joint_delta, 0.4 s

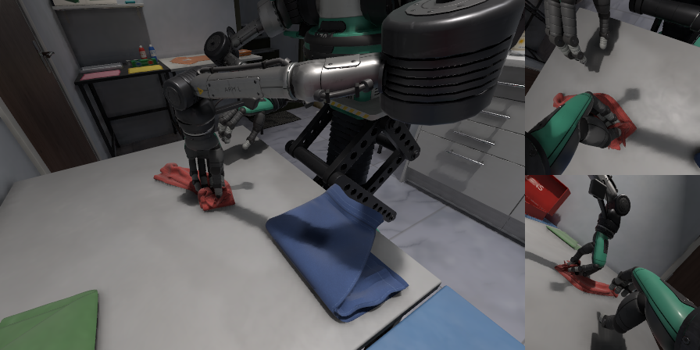R joints 69 37 -116 138 -28 -99 102, 359 -27 209, 57 8 -82, 81 11 57, 49, tips 15 15 124, 21 79 126, 4 79 125, -13 79 122, -27 81 109. L joints 82 37 -91 96 85 -74 -47, 456 98 170, 13 42 -90, 25 86 44, 2, tips 15 -35 125, 21 -51 126, 4 -52 126, -12 -47 122, -27 -49 109. Torso joints 246. Base. Camera 540 515 487, -34 -75 -57, -89 45 -5

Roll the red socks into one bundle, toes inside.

R500500500500500500500499t500499500i500500500m500499500r500500500l500499500 L495512512504517509485525t500516500i500478501m500477501r499471501l498473502
